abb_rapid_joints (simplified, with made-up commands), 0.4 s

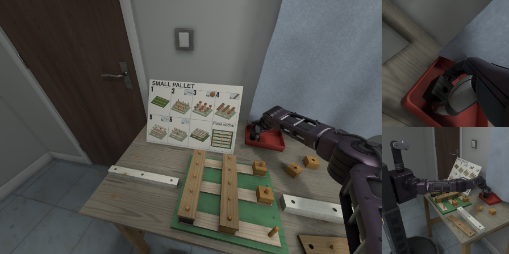R joints 88 41 -102 57 72 -47 42, 672 -319 16, 0 0 -100, 97 -25 0, 43, tips 12 12 104, 20 67 106, 5 67 105, -9 34 51, -18 34 46. Torso joints 547. Base. Camera 138 -2 485, 79 0 -62, 0 -100 0
MoveAbsJ [87.9,41.4,-102.0,57.3,71.7,-47.5,41.8], v10, fine, tool0;
g_MoveTo 42.5;
Set_thumb [12.4,12.1,104.4];
Set_index [19.9,67.1,105.5];
Set_middle [5.2,67.4,105.3];
Set_ring [-8.6,34.3,51.5];
Set_little [-18.0,34.1,46.4];
Set_torso [547.2];
Set_base [0.0,0.0,0.0];

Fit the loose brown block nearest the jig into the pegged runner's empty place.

MoveAbsJ [90.6,43.0,-101.1,59.9,72.3,-50.5,40.7], v60, fine, tool0;
g_MoveTo 53.0;
Set_thumb [12.6,6.7,104.5];
Set_index [19.9,72.1,105.5];
Set_middle [5.2,72.4,105.3];
Set_ring [-8.6,34.3,55.5];
Set_little [-18.2,33.4,48.6];
Set_base [-0.2,0.1,0.0];
